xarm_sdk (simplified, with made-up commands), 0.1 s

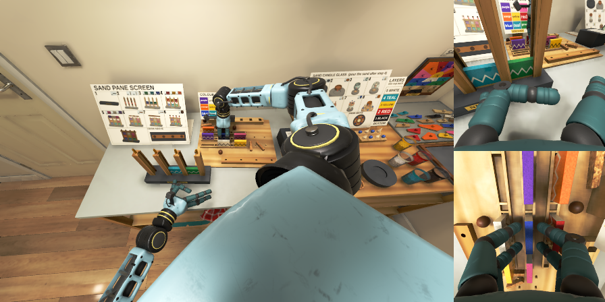R 459 -437 57, 1 0 -100, 65 -76 0, 23, tips 19 -19 131, 19 20 131, -19 20 131, -19 -20 131. L 372 -134 70, 34 -89 -29, -93 -36 0, 54, tips 19 92 115, 19 22 85, -19 -74 128, -19 92 115. Base. Head -49 55. Camera 100 -56 660, 37 -42 -82, -75 -66 0
right.set_servo_cartesian([459.5, -437.3, 57.3, 179.8, -0.2, 40.8])
right.set_gripper_position(174)
right.move_thumb(18.9, -19.5, 130.7)
right.move_index(18.6, 19.5, 131.0)
right.move_middle(-18.6, 19.6, 131.1)
right.move_ring(-18.6, -19.9, 130.8)
left.set_servo_cartesian([371.9, -133.8, 69.9, 179.6, -73.2, -68.5])
left.set_gripper_position(413)
left.move_thumb(18.6, 92.0, 115.3)
left.move_index(18.6, 21.5, 84.8)
left.move_middle(-18.6, -73.9, 127.9)
left.move_ring(-18.6, 91.8, 115.0)
base.move(0.0, 0.0, 0.0)
head.move(-48.5, 55.3)

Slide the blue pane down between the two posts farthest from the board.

right.set_servo_cartesian([459.3, -437.0, 57.2, 179.8, -0.3, 40.8])
right.set_gripper_position(132)
right.move_thumb(18.9, -15.5, 130.7)
right.move_index(18.6, 14.5, 131.0)
right.move_middle(-18.6, 14.6, 131.1)
right.move_ring(-18.6, -15.9, 130.8)
left.set_servo_cartesian([372.0, -133.7, 69.9, 179.5, -73.3, -68.5])
left.set_gripper_position(415)
left.move_thumb(18.6, 92.3, 115.6)
left.move_index(18.6, 21.6, 84.8)
left.move_middle(-18.6, -73.8, 128.0)
left.move_ring(-18.6, 91.8, 114.7)
base.move(0.0, 0.1, 0.0)
